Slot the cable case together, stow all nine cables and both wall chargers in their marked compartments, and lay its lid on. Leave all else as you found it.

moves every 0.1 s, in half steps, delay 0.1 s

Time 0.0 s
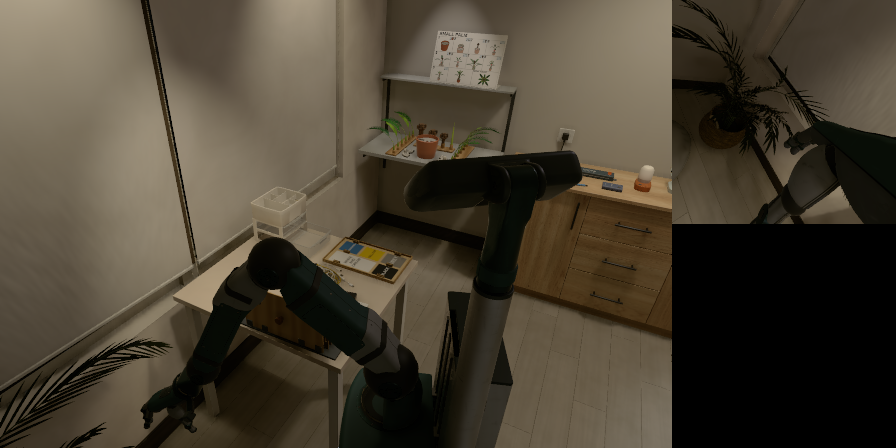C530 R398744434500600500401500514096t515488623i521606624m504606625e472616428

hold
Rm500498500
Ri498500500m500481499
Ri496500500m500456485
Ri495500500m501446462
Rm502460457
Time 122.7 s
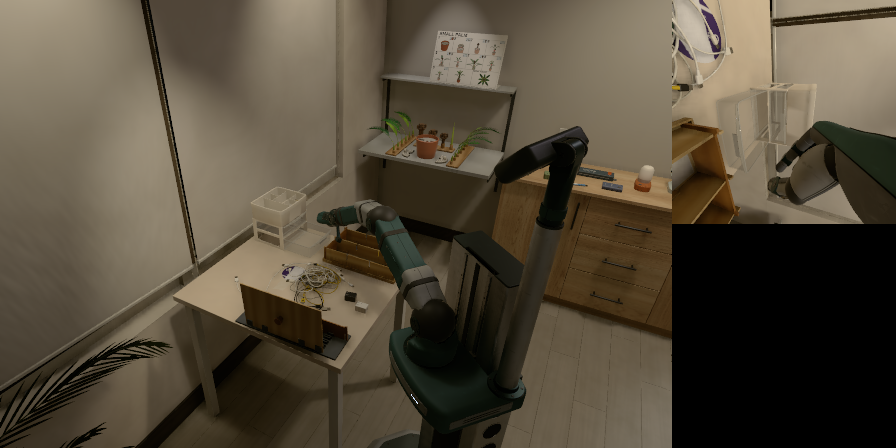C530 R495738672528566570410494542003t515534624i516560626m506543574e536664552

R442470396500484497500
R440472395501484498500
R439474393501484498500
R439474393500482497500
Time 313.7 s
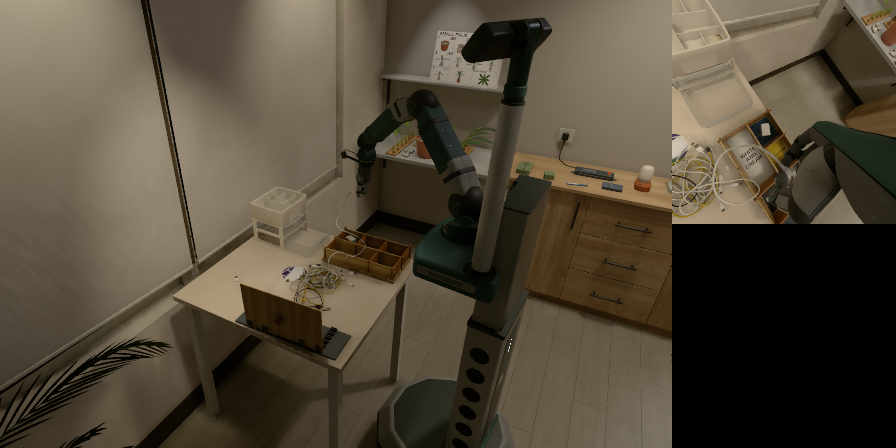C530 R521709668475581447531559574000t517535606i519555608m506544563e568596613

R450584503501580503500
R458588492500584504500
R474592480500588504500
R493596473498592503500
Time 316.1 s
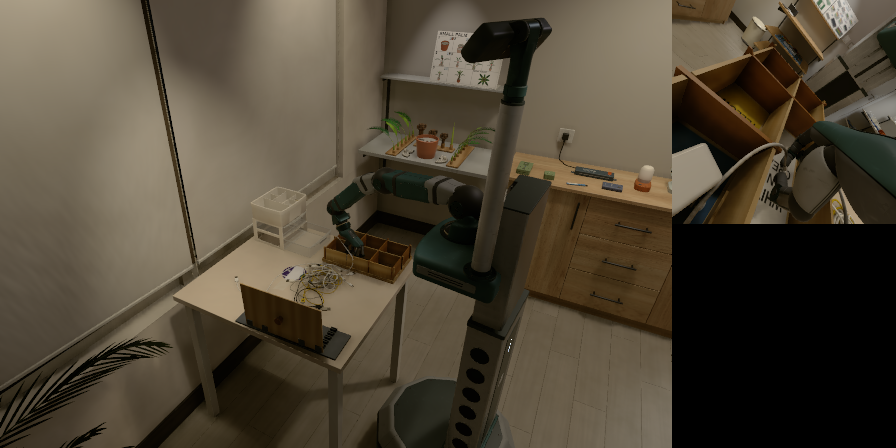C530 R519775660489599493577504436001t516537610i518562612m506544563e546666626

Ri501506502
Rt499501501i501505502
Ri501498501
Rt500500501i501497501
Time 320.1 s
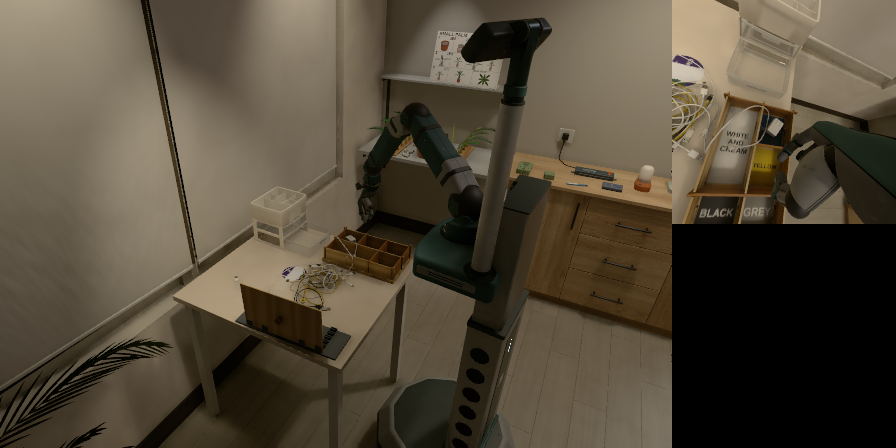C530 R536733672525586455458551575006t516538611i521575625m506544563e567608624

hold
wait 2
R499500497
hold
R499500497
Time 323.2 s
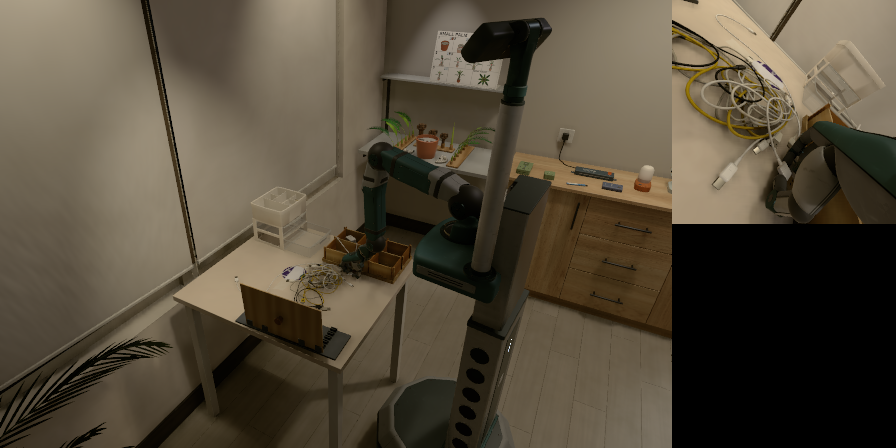C530 R517781638503600503424500565007t517531607i518562608m506544574e541640620

Rt501503500i501495500
R500502500t500500499i500499499
Rt501503498i501497498m500500498
Rt501506497i501495497m500500497
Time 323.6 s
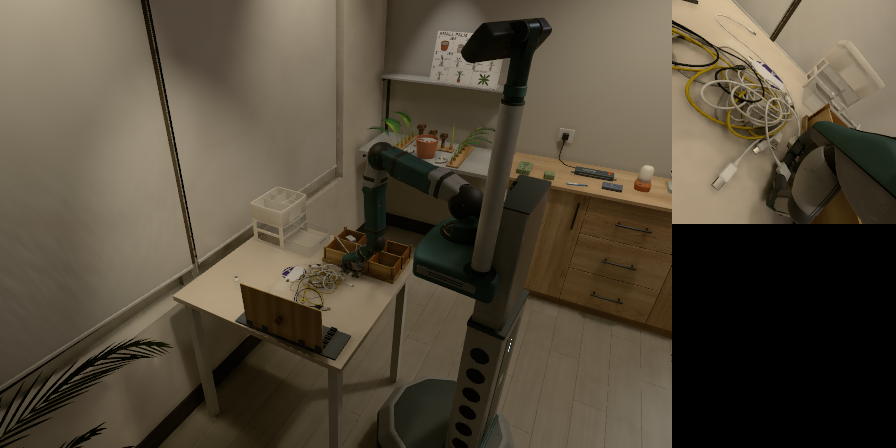C530 R517781638503600503424500565006t517531607i518559607m506544574e541640620

Rt501506497m500500497
Rt501507497i501493497m500500497
Rm500500497
R500500500m500500497
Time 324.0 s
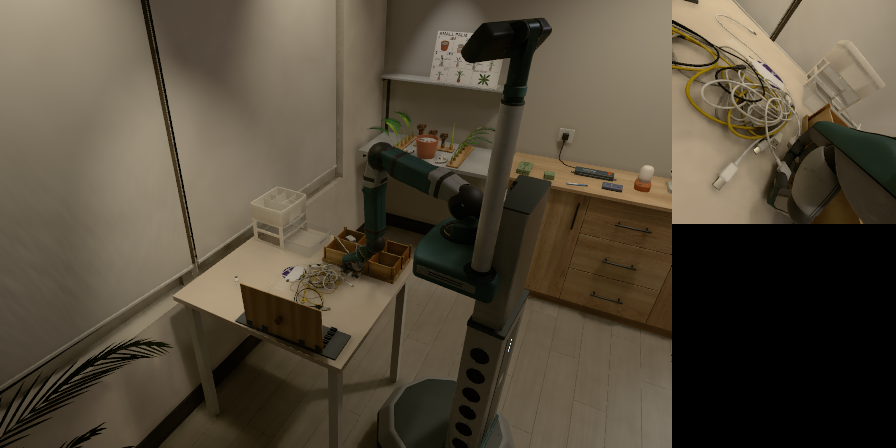C530 R517781638503600503424500565003t518533606i518559607m506544570e541640620

Rt500506498m500500497
hold
Rm500500497
hold
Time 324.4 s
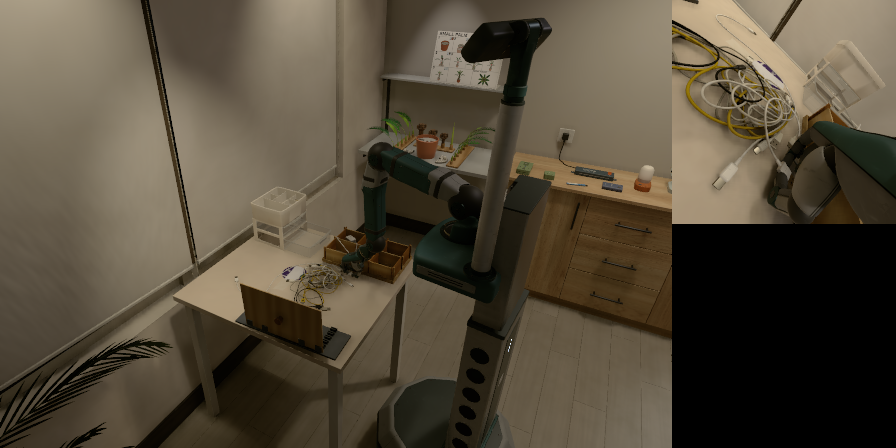C530 R517781638503600503424500565003t517533606i518559607m506544566e540640620

Rm500500497
hold
hold
R500496500m500501499
R500492500
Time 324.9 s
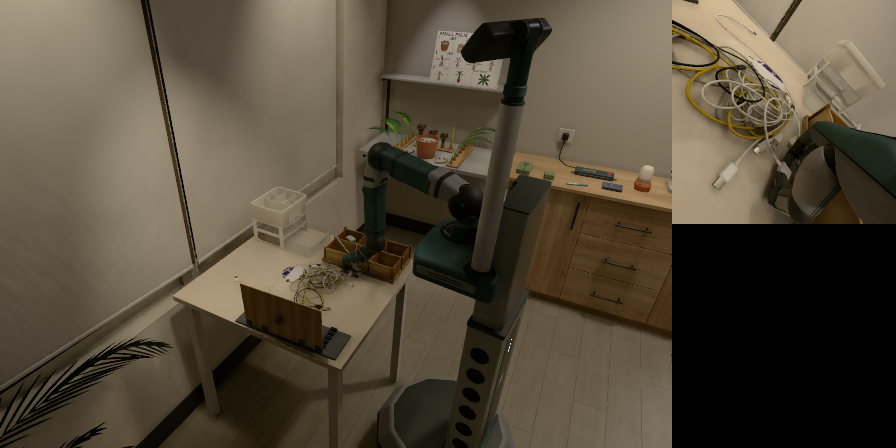C530 R517781638503600503424500565003t517533606i518559607m506544563e541640620

R500482500
R501474498
R500458500
R500448500
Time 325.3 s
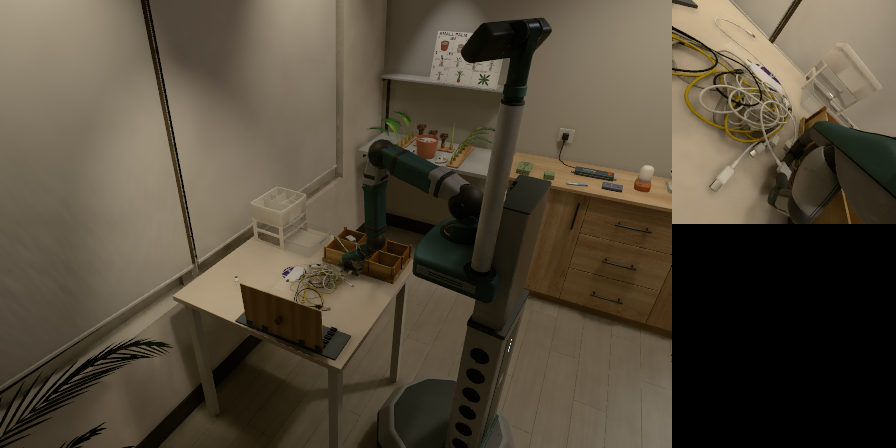C530 R517778638503600503424500565003t517533606i518559607m506545563e541637619

R500454500
R500472500
R499486502
hold
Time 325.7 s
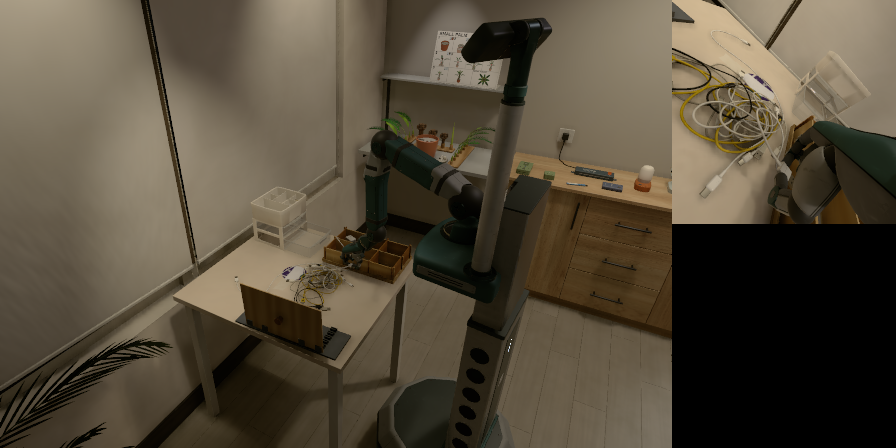C530 R517769638503600503424500565003t517533606i518559607m506545563e543629617

hold
hold
R496450507487490479500
R492400514475480455500
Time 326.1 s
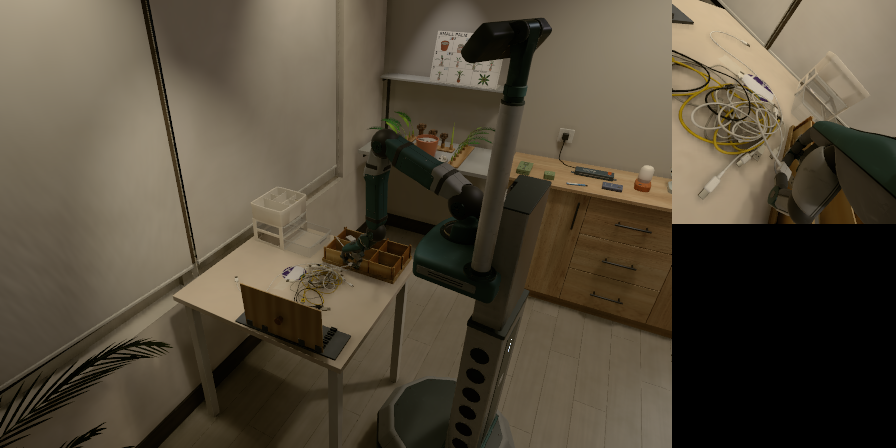C530 R517769638504600502423502564003t517533606i518559607m506545563e544624616

R490368517468472447500
R492368514467468449500
R489368515472460456500
R489368515477450464500
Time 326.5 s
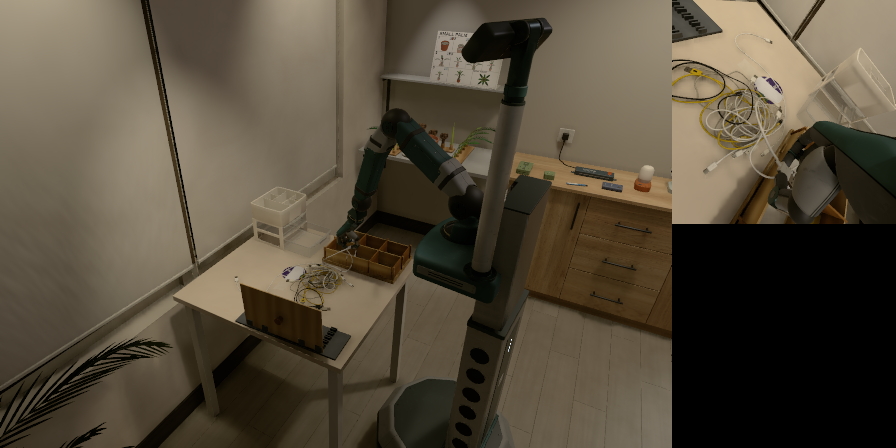C530 R516746640535593488420536547003t517533606i518559607m506545563e550607610

R491370516484440472500
R491370516490432481500
R490370517495424488500
R492370518500418493500
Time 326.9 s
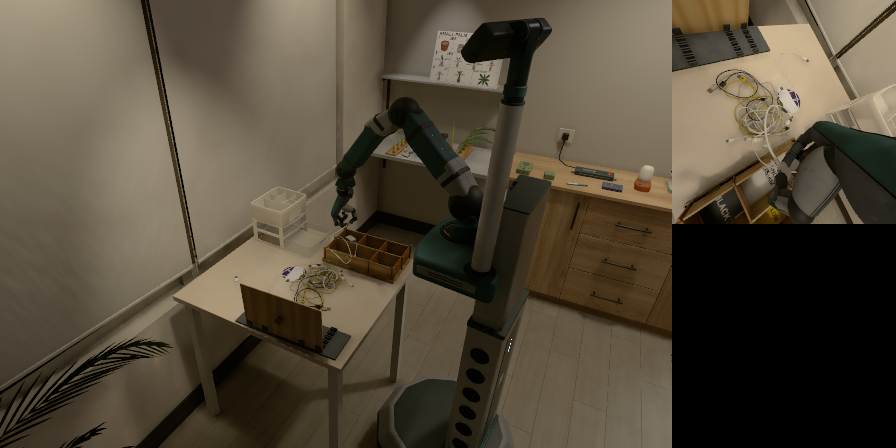C530 R515716644557582502418557504003t517533606i518559607m506545563e557594602

R494370518500414496500
R494370518500414496500
R494370518502418497500
R496372519502420497500
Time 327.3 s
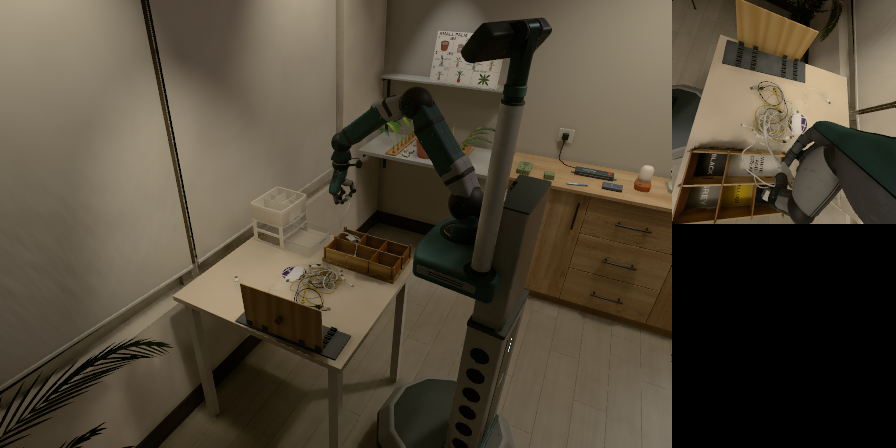C530 R513693648550581531428559463003t517533606i518559607m506545563e563587596

R497370517502422497500
R497370517502424497500
R498370515502428497500
R499370513502432497500
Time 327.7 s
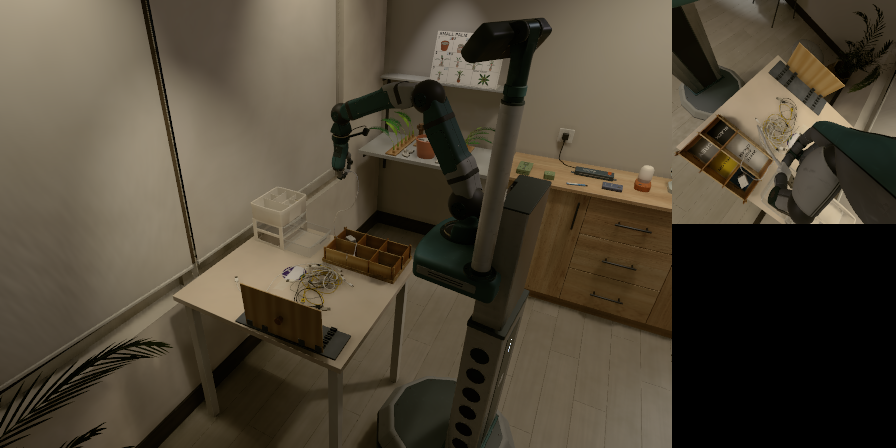C530 R512666653527579555459561432003t517533606i518559607m506545563e570581589

R501370514501436498500
R501370514501438498500
R501370514501438498500
R501370514501438498500
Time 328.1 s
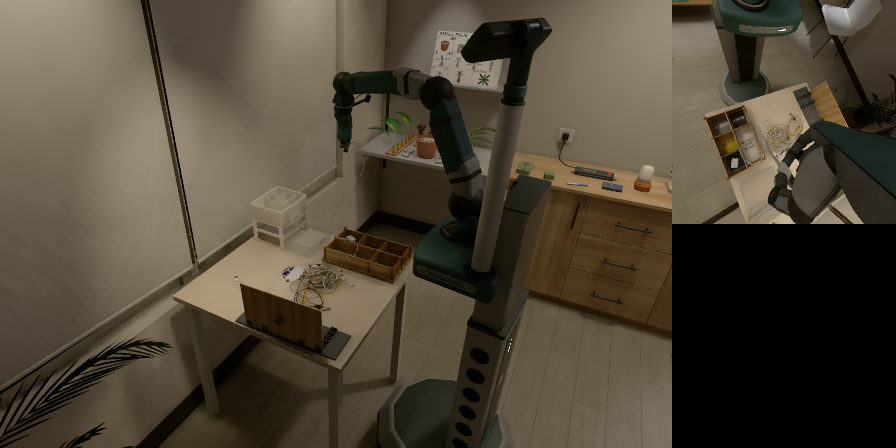C530 R511640656500578562495562422003t517533606i518559607m506545563e575578586

R501370514501438498500
R499380513501442498500
R498424511501462498500
R499470506
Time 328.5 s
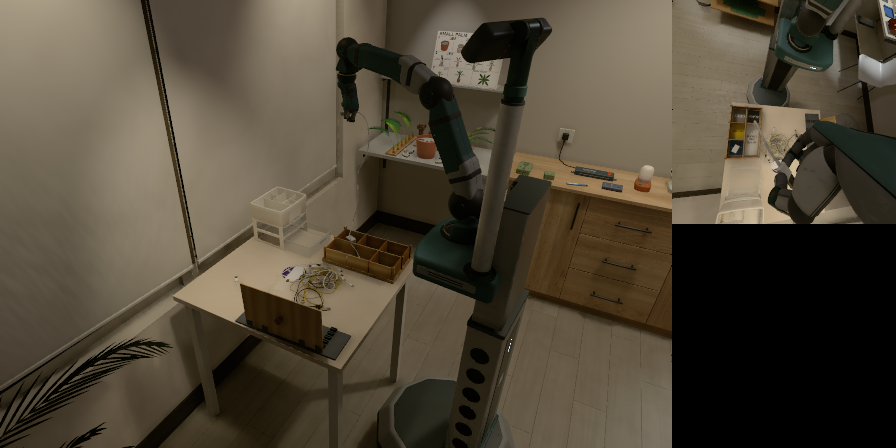C530 R510613658475578558529563428003t517533606i518559607m506545563e574579588

hold
hold
hold
hold
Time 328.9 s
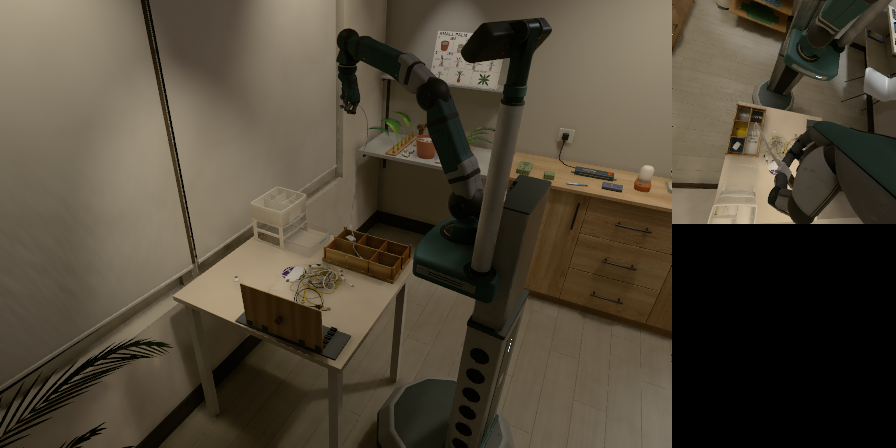C530 R510610658471578556534563430003t517533606i518559607m506545563e573580589

hold
hold
hold
hold
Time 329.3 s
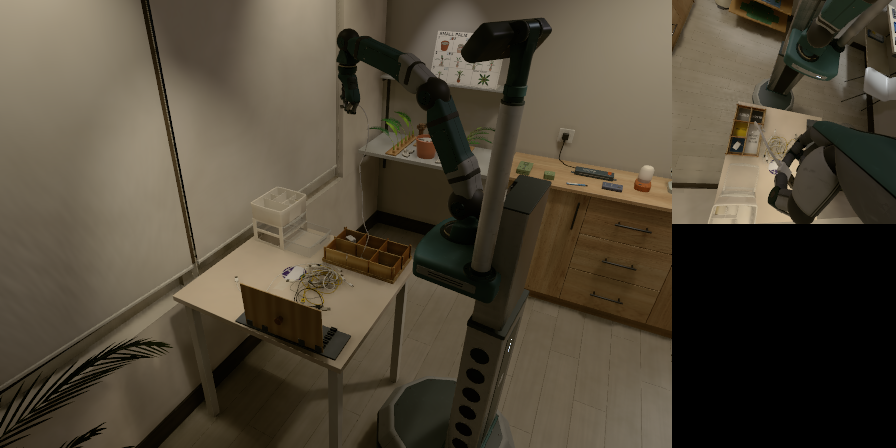C530 R510610658471578556534563430003t517533606i518559607m506545563e573580589

hold
hold
hold
hold
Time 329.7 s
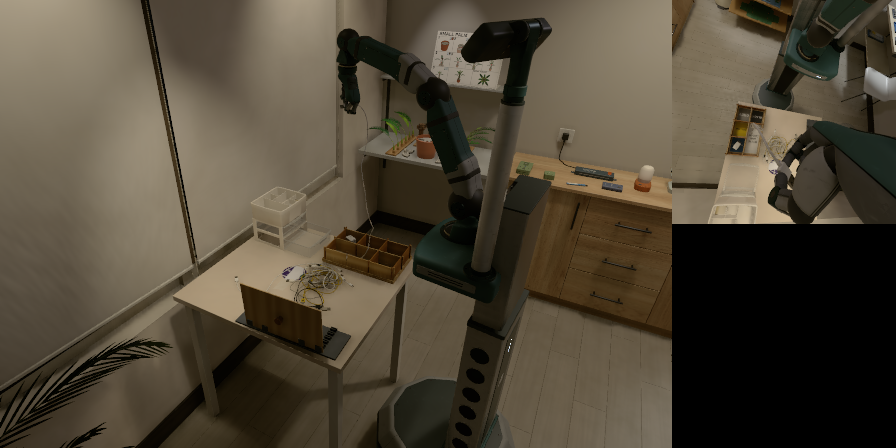C530 R510610658471578556534563430003t517533606i518559607m506545563e573580589

hold
hold
hold
hold
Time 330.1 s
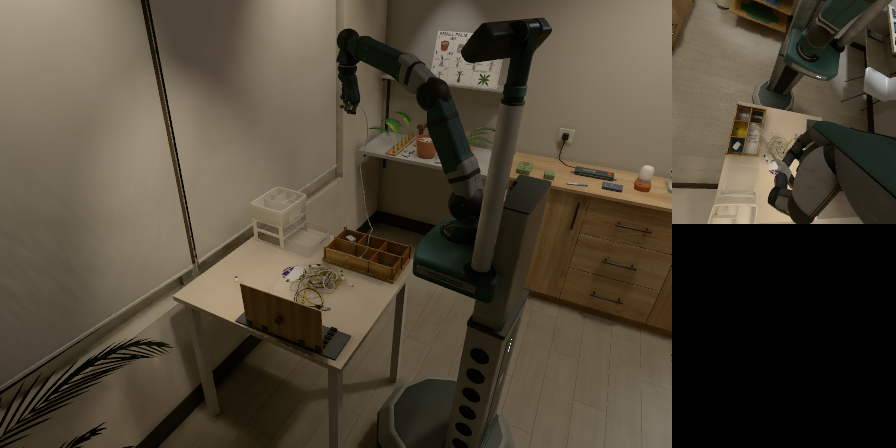C530 R510610658471578556534563430003t517533606i518559607m506545563e573580589

hold
hold
R503528506500526500500
R505556515497552501500
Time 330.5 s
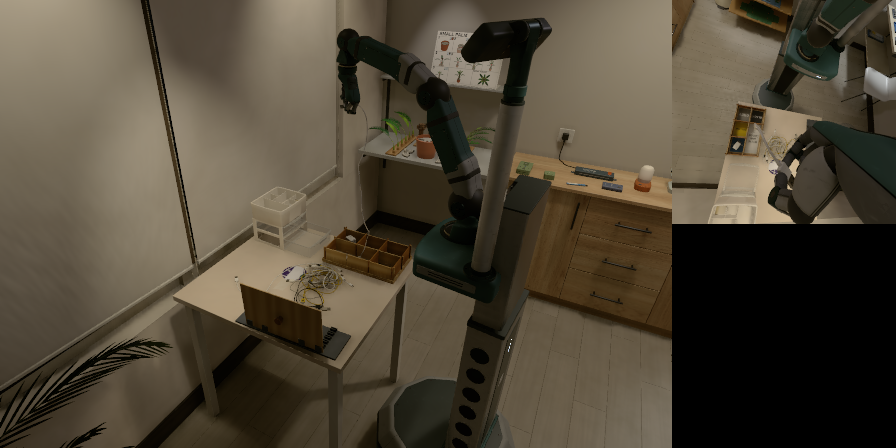C530 R510610659472578556533563430003t517533606i518559607m506545563e573580589

R507572520497566501500
R504572521499568502500
R502572520499576502500
R501570519499584502500
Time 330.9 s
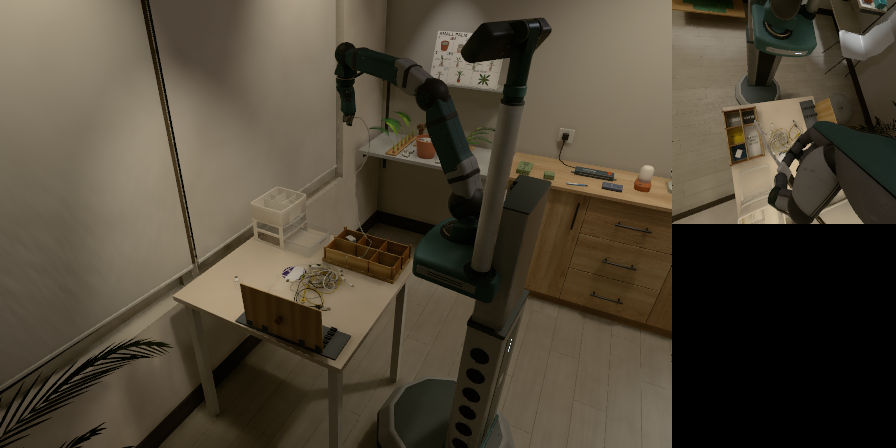C530 R512623662496578562502562422003t517533606i518559607m506545563e572581591

R497568521499588502500
R494566522498590503500
R494562522498592503500
R495556520499588502500
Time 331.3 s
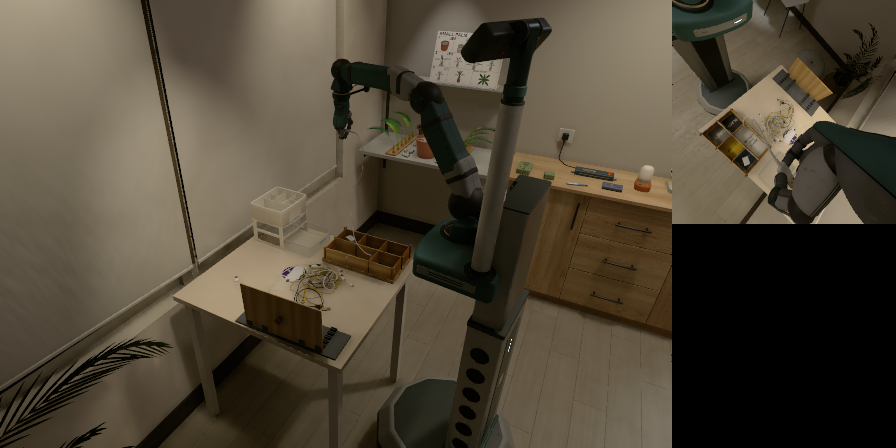C530 R512637666531579552455561435003t517533606i518559607m506545563e568585596

R496536514499556502500
hold
hold
hold
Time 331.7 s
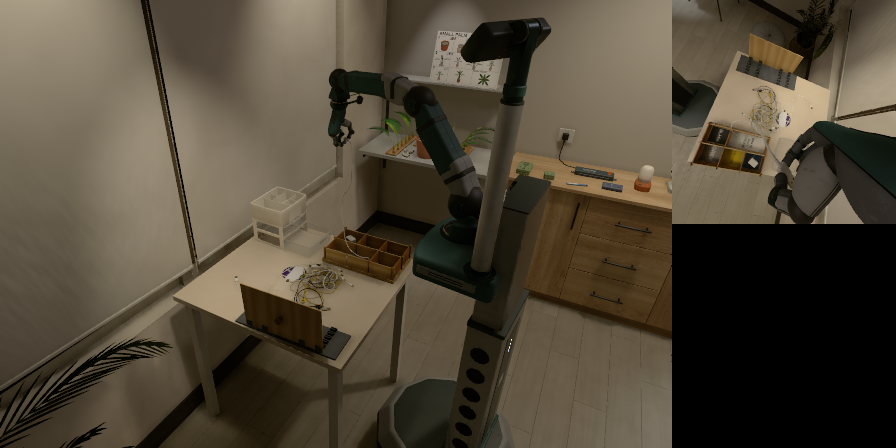C530 R512645669549580535432560458003t517533606i518559607m506545563e565588600

R500500500
R500500500500500500500
hold
hold
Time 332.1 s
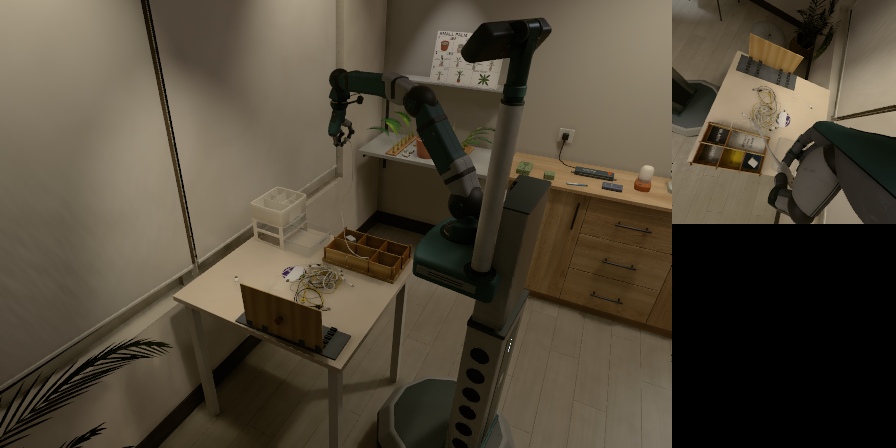C530 R512645668548580535432560458003t517533606i518559607m506545563e566588600

hold
hold
Rt502506497
hold
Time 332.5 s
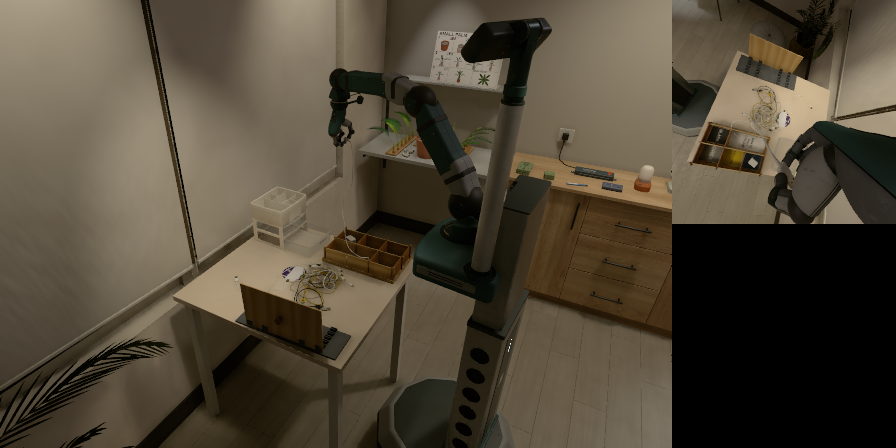C530 R513645668548580535432560458003t517533606i518559607m506545563e566588600

hold
hold
hold
hold
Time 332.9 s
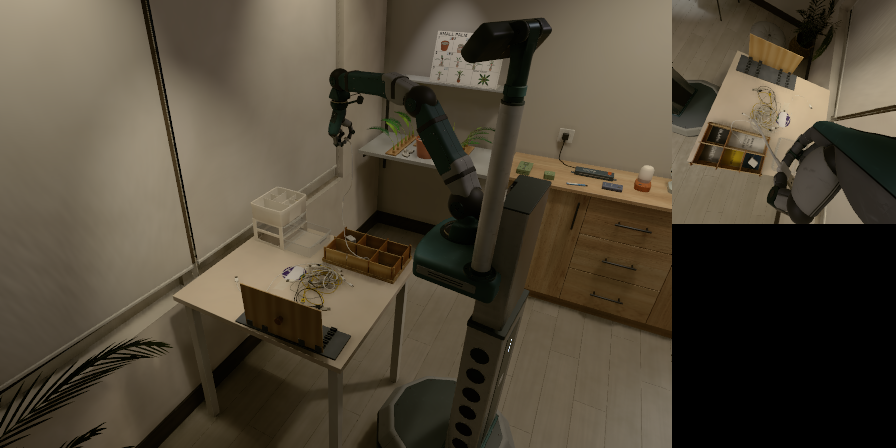C530 R513645668548580535432560458003t518533606i518559607m506545563e566588600

hold
R502528520500530500500
R502556540499558502500
R504572553499572502500
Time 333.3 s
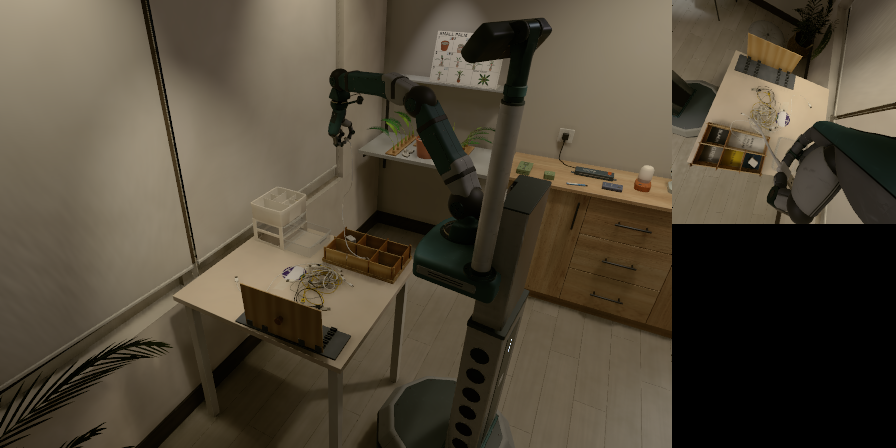C530 R513648670553580528426559468003t518533606i518559607m506545563e564591604

R505572551499572502500
R507572543499574502500
R507574539499578502500
R509576533499580502500
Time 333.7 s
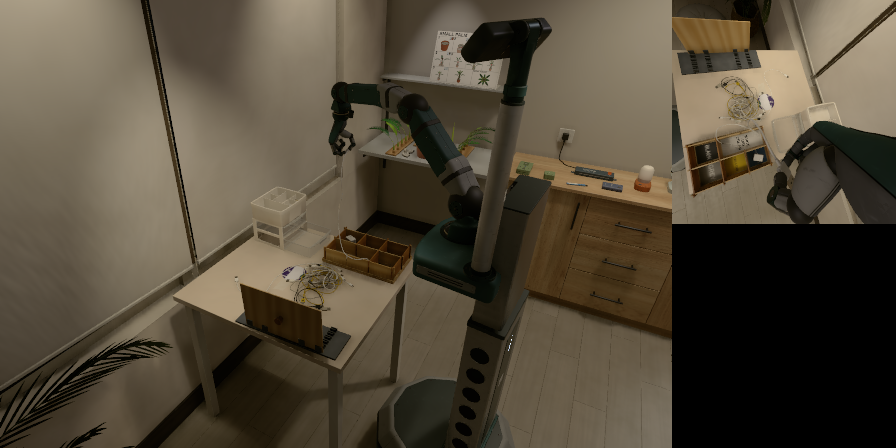C530 R514661678559581501419559503003t518533606i518559607m506545563e562598611

R511580525501584503500
R513580514501588503500
R515580506501588503500
R516582505499588502500
